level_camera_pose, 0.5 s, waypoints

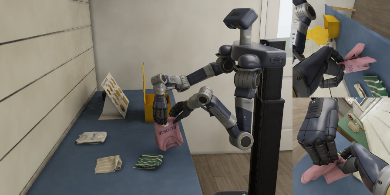R 68 553 1389, 0 99 -11, 0 -11 -99, 6, tips 16 39 123, 21 60 124, 4 60 125, -13 56 122, -27 58 109. L 125 552 1389, -72 69 -5, -2 -10 -99, 5, tips 16 -41 123, 20 -58 124, 4 -63 124, -12 -58 122, -27 -59 109. Base. Camera 728, -1 29 96, 100 4 0
R517638597500599489500489401006t500500500i500500500m500500500r500500500l500500500 L531638597428569495498490401005t500500500i500500500m500500500r500500500l500500500 B500500500

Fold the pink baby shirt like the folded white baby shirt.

R517638597500598482500482402000t501506498i500495498m500497499 L531638597428568489498482402000t500495498i500503499m500501500
